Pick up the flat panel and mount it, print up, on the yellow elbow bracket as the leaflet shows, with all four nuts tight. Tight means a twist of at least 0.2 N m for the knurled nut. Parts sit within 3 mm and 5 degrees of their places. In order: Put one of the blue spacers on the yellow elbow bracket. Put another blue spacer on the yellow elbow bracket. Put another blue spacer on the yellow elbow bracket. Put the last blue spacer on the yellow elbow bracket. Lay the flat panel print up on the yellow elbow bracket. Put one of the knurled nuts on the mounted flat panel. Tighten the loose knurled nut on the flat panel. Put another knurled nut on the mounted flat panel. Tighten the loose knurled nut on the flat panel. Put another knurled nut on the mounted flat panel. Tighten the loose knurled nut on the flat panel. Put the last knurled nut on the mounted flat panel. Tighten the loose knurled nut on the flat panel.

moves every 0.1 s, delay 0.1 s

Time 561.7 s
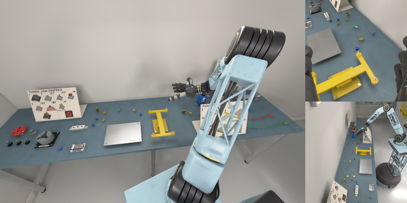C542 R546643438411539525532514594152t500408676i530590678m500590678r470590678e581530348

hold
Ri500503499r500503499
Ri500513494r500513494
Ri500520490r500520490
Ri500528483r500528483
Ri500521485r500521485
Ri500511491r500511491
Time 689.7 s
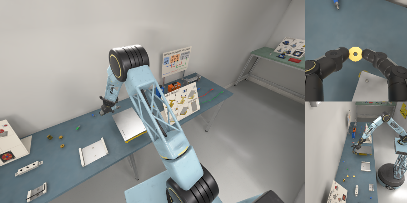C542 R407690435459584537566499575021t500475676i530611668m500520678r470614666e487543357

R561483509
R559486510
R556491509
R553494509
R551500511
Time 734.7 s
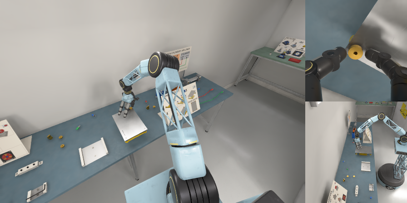C542 R453698453500600500462500408033t500471676i530625657m500527678r470624657e519562384

R500500500500452500500
R500500500500452500500
R500500500500452500500
R500500500500458500500
R500500500500466500500
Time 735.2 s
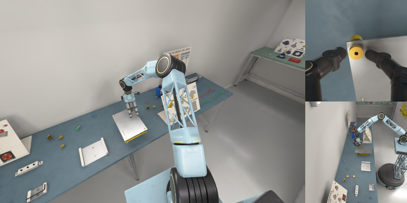C542 R453698453500600500547500412033t500471676i530625657m500527678r470624657e528567389

R500500500500480501500
hold
R501500499500499500500
R499500499
Rt500502500
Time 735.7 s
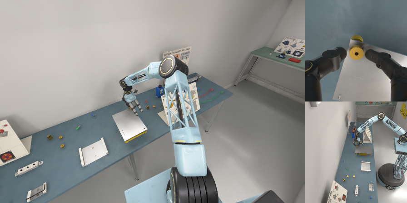C542 R453698453500600500573500432033t500471676i530625657m500527678r470624657e531570390

R500500500500501500500t500505500m500496501
R501500500t500505500
R500500500500502500500t500505500m500495500
R500499500500503500500t500505500m500494500
R500499500500504500500t500505500m500498500
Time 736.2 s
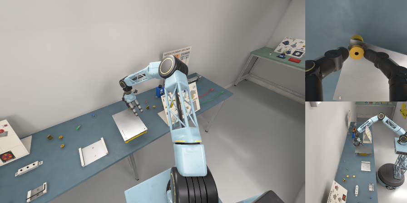C542 R453698453500600500571500430024t500476676i530625657m500523679r470624657e531569390

R500500500500506500500t500502499m500496498
R500500500500514500500t500511496i500496504m500482493r500496503
R500500500500523500500t500519492i500493506m500469486r500493506
R500500500500534500500t500523489i500493506m500464482r500492506
R500500500500543500500t500522490i500492506r500492506
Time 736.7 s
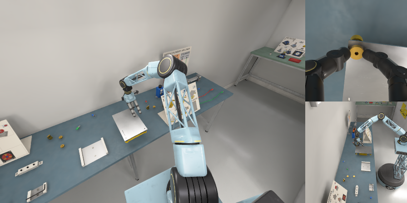C542 R453698453500600500551500414019t500478676i530620661m500520678r470620661e527567389

R500500499500548500500t500523490i500492506r500492506
R499499499500549500500i500492506r500492505
R499500499499548500500i500492505r500492505
R499500499499548500500i500492505r500492505
R499500499500548500500i500493504r500492505
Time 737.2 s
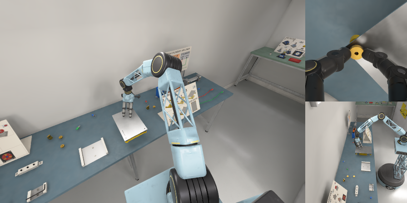C542 R453698453500600500476500403018t500479675i530610669m500520678r470608669e520563385

R499500499500549499500i500493504r500492505
R499500499500550499500i500494503m500465483r500492504
R499500499500551500500
R499500499500551500500i500496502
R498500499499550500500i500496502r500498501
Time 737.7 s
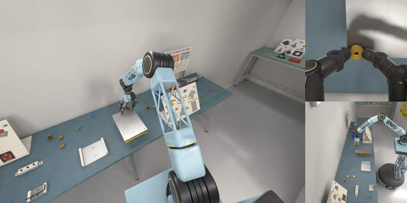C542 R453698453500600500406500467018t500479675i530599674m500520678r470596676e507558379

R498500500499550500500
R498501500500551500500
R499501500500551500500
R498501500500550500500
R499501500500550500500
